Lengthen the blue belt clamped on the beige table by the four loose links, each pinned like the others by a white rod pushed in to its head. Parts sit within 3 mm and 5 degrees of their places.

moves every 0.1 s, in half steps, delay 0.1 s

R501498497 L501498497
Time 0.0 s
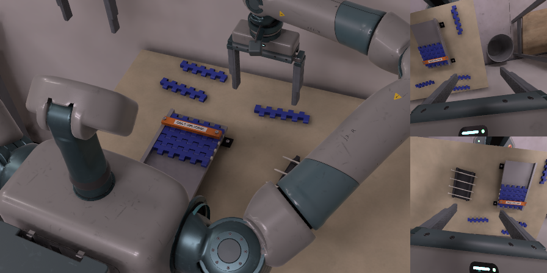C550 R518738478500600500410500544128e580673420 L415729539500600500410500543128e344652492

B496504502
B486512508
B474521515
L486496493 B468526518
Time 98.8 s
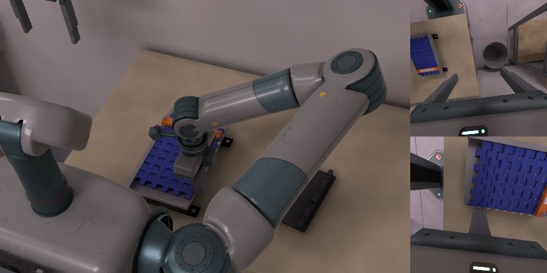C550 R478792451500600500538500592000e556692437 L391730530500600500408500539128e323652480

R579456503500500500540e565468420
R577450510502500499540
R565456510500500500540
R540472508500500500540
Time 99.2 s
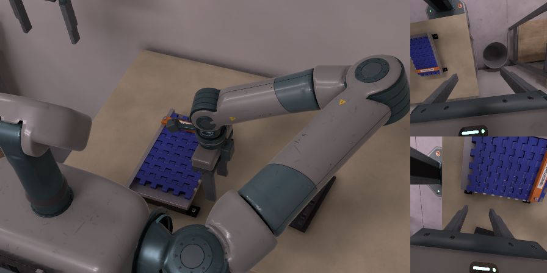C550 R490785452500600500538500592089e566687424 L391729530500600500408500539128e323652480

R519486503500502500539
hold
hold
hold
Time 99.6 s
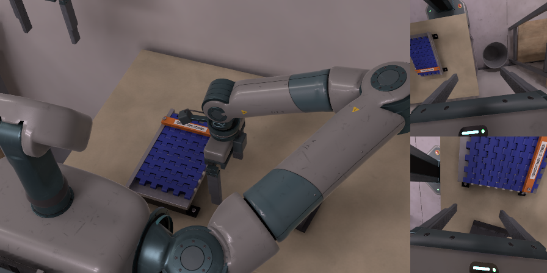C550 R494782453500600500539500592128e568686421 L391729530500600500408500539128e323652480

hold
hold
hold
hold
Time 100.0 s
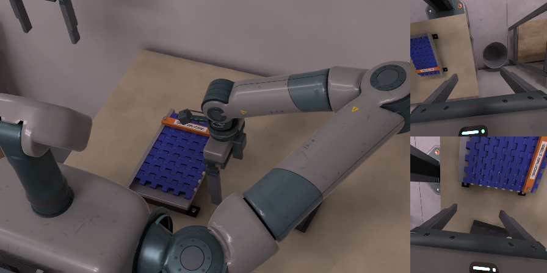C550 R494782453500600500539500592128e568686421 L391729530500600500408500539128e323652480

hold
hold
hold
hold
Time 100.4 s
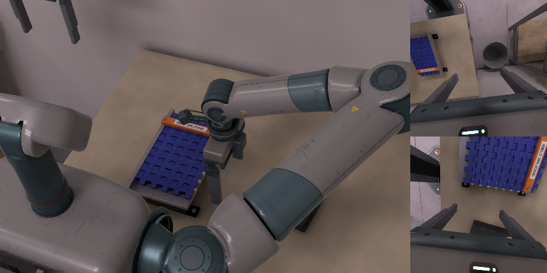C550 R494782453500600500539500592128e568686421 L391729530500600500408500539128e323652480

done
